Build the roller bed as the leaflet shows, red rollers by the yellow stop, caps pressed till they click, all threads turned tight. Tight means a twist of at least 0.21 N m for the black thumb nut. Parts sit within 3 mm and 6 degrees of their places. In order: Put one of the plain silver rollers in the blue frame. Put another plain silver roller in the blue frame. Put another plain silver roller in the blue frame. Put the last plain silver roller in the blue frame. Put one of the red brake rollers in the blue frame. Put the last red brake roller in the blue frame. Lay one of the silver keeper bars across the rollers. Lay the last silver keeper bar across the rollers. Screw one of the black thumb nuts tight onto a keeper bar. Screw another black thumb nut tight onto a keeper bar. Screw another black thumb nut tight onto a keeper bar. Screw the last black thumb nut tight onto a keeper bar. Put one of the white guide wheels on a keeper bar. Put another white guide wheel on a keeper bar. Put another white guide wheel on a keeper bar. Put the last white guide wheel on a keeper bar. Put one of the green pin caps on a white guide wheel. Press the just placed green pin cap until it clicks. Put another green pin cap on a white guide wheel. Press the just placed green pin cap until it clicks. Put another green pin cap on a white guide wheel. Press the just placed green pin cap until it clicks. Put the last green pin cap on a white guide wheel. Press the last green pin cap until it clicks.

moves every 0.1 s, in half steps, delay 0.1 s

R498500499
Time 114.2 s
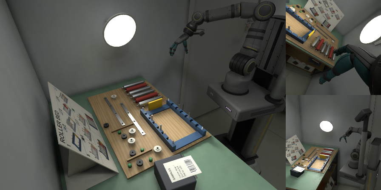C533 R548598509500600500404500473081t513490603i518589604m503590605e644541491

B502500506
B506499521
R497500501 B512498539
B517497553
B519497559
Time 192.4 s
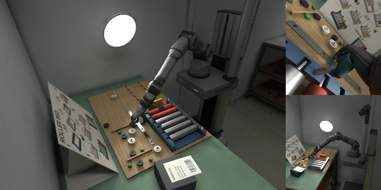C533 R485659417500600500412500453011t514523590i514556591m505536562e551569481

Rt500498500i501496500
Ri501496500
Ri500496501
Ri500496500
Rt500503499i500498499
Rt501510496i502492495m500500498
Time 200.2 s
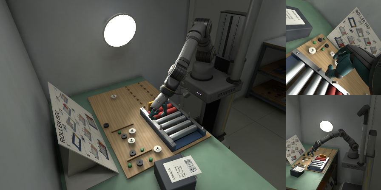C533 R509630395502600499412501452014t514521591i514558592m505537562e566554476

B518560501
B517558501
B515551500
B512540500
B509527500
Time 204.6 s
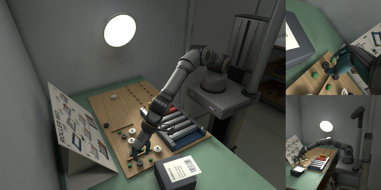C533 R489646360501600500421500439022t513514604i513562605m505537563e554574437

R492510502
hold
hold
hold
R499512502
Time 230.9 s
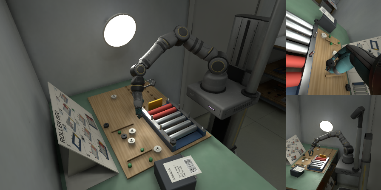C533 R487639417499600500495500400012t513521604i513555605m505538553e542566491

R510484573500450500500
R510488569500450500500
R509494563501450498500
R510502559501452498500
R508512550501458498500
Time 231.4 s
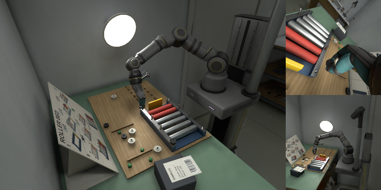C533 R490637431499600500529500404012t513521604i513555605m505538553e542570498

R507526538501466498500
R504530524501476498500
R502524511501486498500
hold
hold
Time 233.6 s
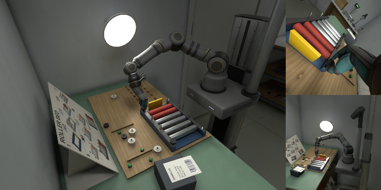C533 R491644437500600500547500412014t512520604i513556606m505538553e539576499

R490498520t500497500i500502500
R471498519t500496500i500506500m500499502
R451498516t500497500m500500505
R446500517i501500499m500499506
R456500524m500500505
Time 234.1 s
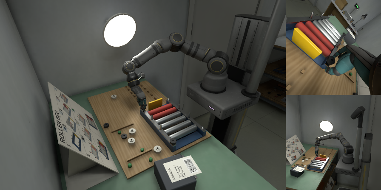C533 R489644439500600500548500412022t512517604i512566606m505537554e538578499

R487498532i501493499m500500504
R518498531m500500503
R545498522i500497500
R563498510e532468549
R565500492e527472536
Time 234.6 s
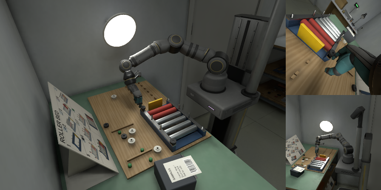C533 R485644445500600500547500412019t512516604i512559604m505536562e538579500

R550500475i500508501
R515502467i499510502
R483500468
R453498477i500501500
R438498489
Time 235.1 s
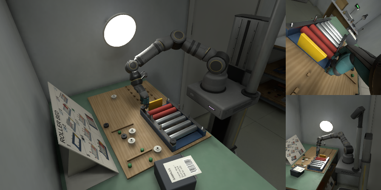C533 R492644442500600500547500412022t512516604i513564606m505537562e541576503

R439498506
R454500523i499492499
R488500533i500492499
R520500532i500496500
R545498522i500500501
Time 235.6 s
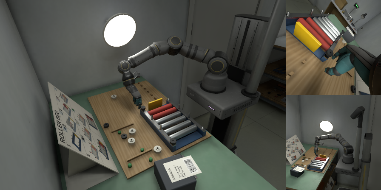C533 R483644442501600500547500412022t512516604i513563605m505537562e537581497

R563500510
R563500491i500506501
R550502475i500510501
R515502467i500512501
R481500466i499510501
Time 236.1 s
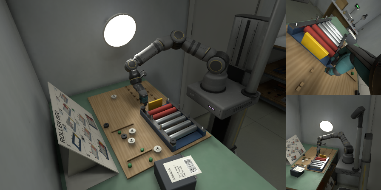C533 R492644444500600500547500412019t512516604i513557605m505537562e542575504

R453500477i500502500
R440498490i500498500
R442500508i500495499
R455500521i499492499
R487500532i500491499
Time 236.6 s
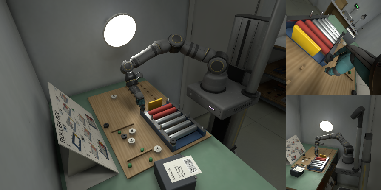C533 R485644440501600500548500412025t512516604i513569606m505537562e537580497

R518500531
R547498523i500499500
R563500510i500502501
R562500492i500506501
R547502475i500510502
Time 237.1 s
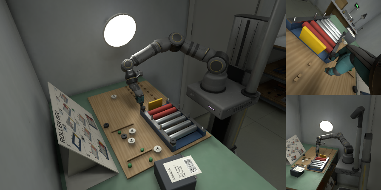C533 R487644445500600500547500412017t512516604i513555604m505536562e540577502

R515502467i500512502
R484500466i499511501
R455500478i500503500
R440498490i500498500
R441500507i500495500
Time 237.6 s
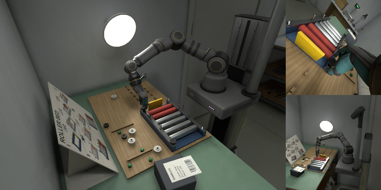C533 R490644440500600500548500412024t512516604i513567606m505537562e540576500

R455500521i499492499
R487500532i500491499e501510513
R520500532i500496499
R545498522i500500501
R561498509i500502501
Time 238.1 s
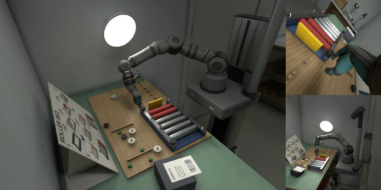C533 R483644443500600500547500412021t512516604i513562605m505537562e537580498

R563500491
R550502475i500509501
R516502465i500512501
R481500466i499512501
R453500477i500503500
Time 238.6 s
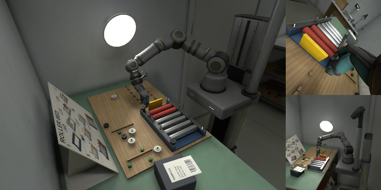C533 R493644443500600500547500412020t512516604i513559605m505537562e542575503

R439498491i500498500
R444500506i499495500
R454500520i499492499
R473500520i500491499
Ri500497500
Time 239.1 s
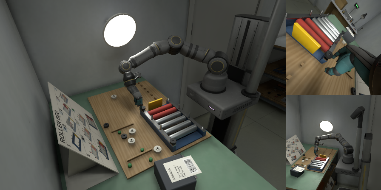C533 R484644440500600500548500412024t512516604i512567606m505537562e537581496

hold
Ri500501500
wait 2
R514500511
R532500521
R552498519
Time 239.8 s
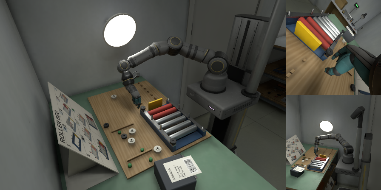C533 R482644443500600500547500412021t512516604i512562605m505537562e536581496

R563498510
R568500491i501504501
R554502475i500509502
R520500465i500512502
R480500468i499505500
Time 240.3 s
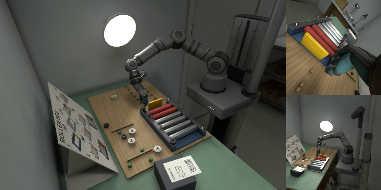C533 R493644444500600500547500412020t512516604i513560605m505537562e542574504

R448500478i499500500
R430500490i500498500
R431500508i500496500
R447500523i500493499
R484500535i500492499
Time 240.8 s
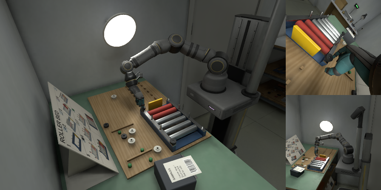C533 R485644440501600500548500412024t512516604i512568606m505537562e537580497

R521500537i500498500
R555500529i500501500e532466557
R572500513e538460555
R571500489e532466539
R555500471i500506501
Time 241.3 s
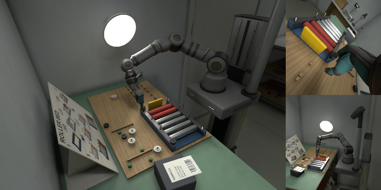C533 R488644446500600500547500412019t512516604i513557604m505536562e540577502

R516500460i500506501
R478500467i500501500
R446500477
R428500489i500499500
R429498507
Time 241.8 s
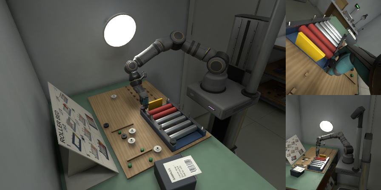C533 R491644440501600500548500412023t512516604i513565605m505537562e540577501

R446500525i499493500
R484500535i500493500
R521498537i500498500
R554498528
R571498512i500501500
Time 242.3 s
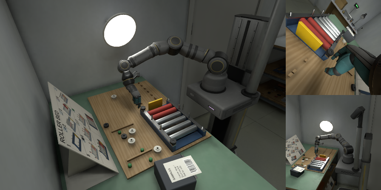C533 R483644444500600500547500412021t512516604i513562605m505537562e537581498

R571500489
R555502471i500506501
R517500463i500507501
R480500465i500502500
R446500477
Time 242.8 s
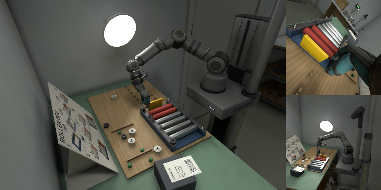C533 R494644444500600500547500412021t512516604i513562606m505537562e542574504

R428500489
R431500508i499498500
R446500525i499493499
R484500535i500493499
R521500537i500498500
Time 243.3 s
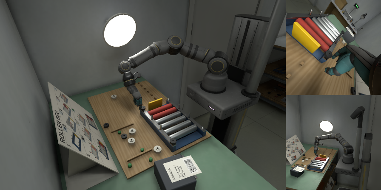C533 R483644441501600500548500412022t512516604i513564605m505537562e536581496

R554500528
R571500512i500501500e538460555
R570500491
R555500471i500507501
R515500462
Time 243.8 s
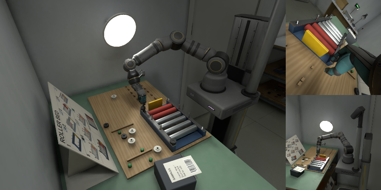C533 R489644446500600500547500412018t512516604i513557604m505536562e541576504

R483500463i500501500
R475502465
R483506468
R494504477
R499504487
